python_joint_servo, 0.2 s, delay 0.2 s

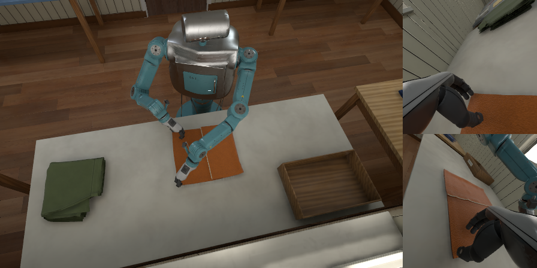R joints 38 25 -30 121 -127 88 167, 450 -87 30, 1 3 -100, 44 90 3, 43, tips 15 18 124, 21 76 125, 4 76 125. L joints 89 2 -82 44 63 -48 20, 706 -6 29, 3 -1 -100, -89 46 -3, 44, tips 15 -18 124, 21 -76 125, 4 -77 125. Torso joints 217. Base. Camera 1022 107 1208, -45 -4 -89, -15 99 3
right.servo_j([0.672, 0.441, -0.516, 2.107, -2.219, 1.538, 2.918])
right.gripper.move(0.043)
right.move_thumb(0.015, 0.018, 0.124)
right.move_index(0.021, 0.076, 0.125)
right.move_middle(0.004, 0.076, 0.125)
left.servo_j([1.549, 0.037, -1.432, 0.775, 1.105, -0.846, 0.342])
left.gripper.move(0.044)
left.move_thumb(0.015, -0.018, 0.124)
left.move_index(0.021, -0.076, 0.125)
left.move_middle(0.004, -0.077, 0.125)
torso.move(0.217)
base.move(0.000, 0.000, 0.000)

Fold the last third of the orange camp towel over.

right.servo_j([0.655, 0.442, -0.521, 2.097, -2.230, 1.519, 2.904])
right.gripper.move(0.044)
right.move_thumb(0.015, 0.017, 0.124)
right.move_middle(0.004, 0.075, 0.125)
left.servo_j([1.536, 0.029, -1.432, 0.758, 1.101, -0.831, 0.334])
